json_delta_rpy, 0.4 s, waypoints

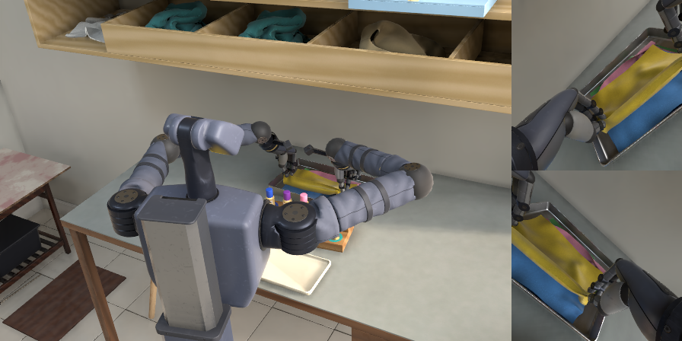R 575 -262 65, -3 1 -100, 98 -18 -3, 0, tips 16 34 123, 24 45 124, 6 42 123, -10 43 56, -22 41 51. L 644 -54 63, -3 1 -100, -89 46 3, 0, tips 19 -39 123, 26 -50 125, 5 -39 121, -10 -43 56, -22 -42 51. Base. Camera -1021 -513 1128, 81 28 -52, 27 -96 -10

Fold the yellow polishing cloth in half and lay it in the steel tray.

{"right": {"position": {"x": -9.5, "y": 2.6, "z": -13.4}, "rotation": {"roll": 0.5, "pitch": 1.7, "yaw": 0.5}, "thumb": {"thumb_x": 4.1, "thumb_y": 34.7, "thumb_z": -17.2}, "index": {"index_x": -6.3, "index_y": -15.6, "index_z": -8.1}, "middle": {"middle_x": -2.1, "middle_y": -12.7, "middle_z": -8.3}, "ring": {"ring_x": -0.2, "ring_y": 0.2, "ring_z": -0.3}, "little": {"little_x": 0.5, "little_y": -0.2, "little_z": 0.5}}, "left": {"position": {"x": -10.0, "y": 3.0, "z": -14.2}, "rotation": {"roll": 0.8, "pitch": 1.7, "yaw": 0.0}, "thumb": {"thumb_x": 1.4, "thumb_y": -31.8, "thumb_z": -17.2}, "index": {"index_x": -6.9, "index_y": 15.9, "index_z": -7.6}, "middle": {"middle_x": -1.5, "middle_y": 9.5, "middle_z": -6.4}, "ring": {"ring_x": -0.1, "ring_y": -0.3, "ring_z": -0.2}, "little": {"little_x": 0.7, "little_y": 0.8, "little_z": 0.8}}}
